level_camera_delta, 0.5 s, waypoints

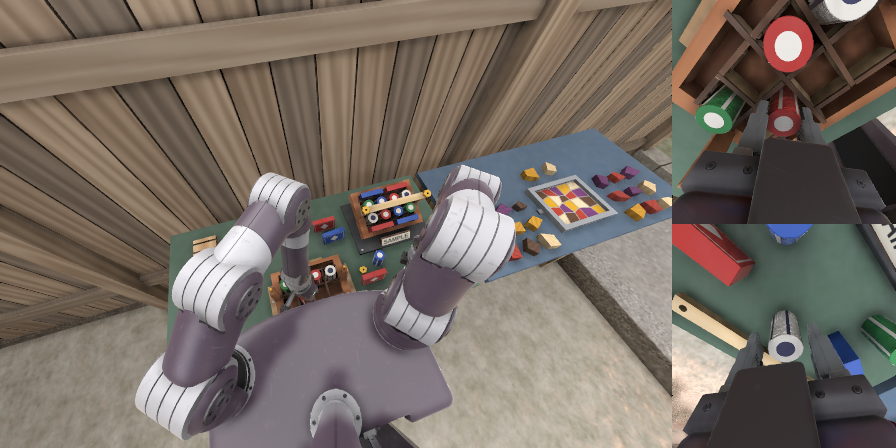R 262 853 318, 0 100 1, 33 -1 94, 57. L -108 840 229, 0 100 0, 82 0 -57, 38. Base. Camera 908, 0 85 52, 100 0 0

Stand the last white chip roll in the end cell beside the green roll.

R500501500500500500474 L500500500500500500515 B500500500
